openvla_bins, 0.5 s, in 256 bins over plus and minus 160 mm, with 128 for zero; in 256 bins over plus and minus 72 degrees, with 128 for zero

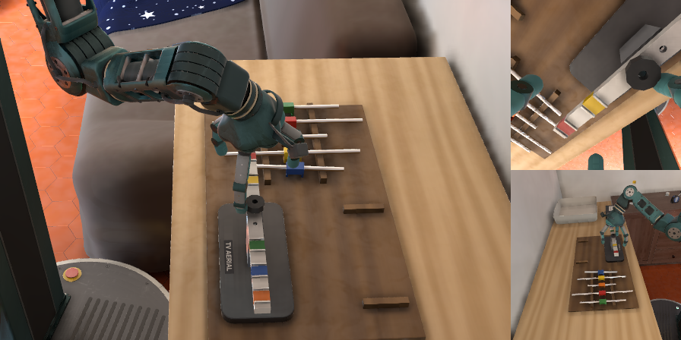R -5 0 1143, 1 62 78, -96 23 -17, 117, tips 0 -66 153, 60 35 152, -57 33 153. Camera 916, 2 -73 -68

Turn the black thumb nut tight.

149 119 138 128 128 128 196 128 128 128 126 126 128 128 128 128
